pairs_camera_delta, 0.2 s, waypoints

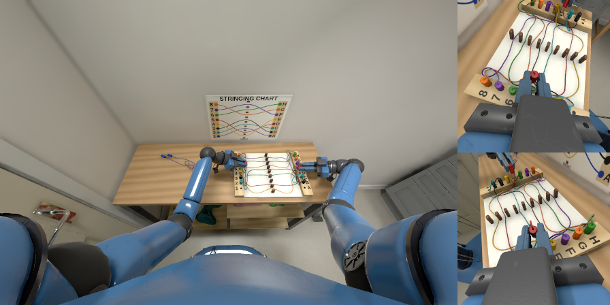R 390 79 821, -87 5 49, 28 -77 57, 15. L 82 60 832, 80 22 55, 19 78 -59, 14. Base. Camera 1597, 0 -60 -80

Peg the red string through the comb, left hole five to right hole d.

R: position x=+14 y=+0 z=+0 rotation rx=+1.0 ry=-3.4 rz=+1.3 grip=-15 | L: position x=-14 y=-2 z=+2 rotation rx=+0.0 ry=-0.9 rz=-0.9 grip=-14 | base forward=-1 left=+0 turn_left=+0.0
